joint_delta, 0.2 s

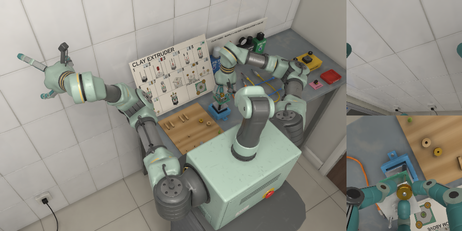R joints 65 57 -59 115 -147 132 152, 438 -311 173, 0 0 -100, 84 54 0, 24, tips 0 -20 147, 17 10 146, -17 9 146. L joints 83 -16 34 120 22 -144 102, 572 355 542, 91 24 -35, 25 -97 -2, 142, tips 0 82 147, 71 -41 147, -71 -41 147. Torso joints 448. Base. Camera -253 419 1236, 52 -35 -78, -54 -84 1

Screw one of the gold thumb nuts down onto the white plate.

R543509450500543463286501t500500500i500500500m500501500 B500500500
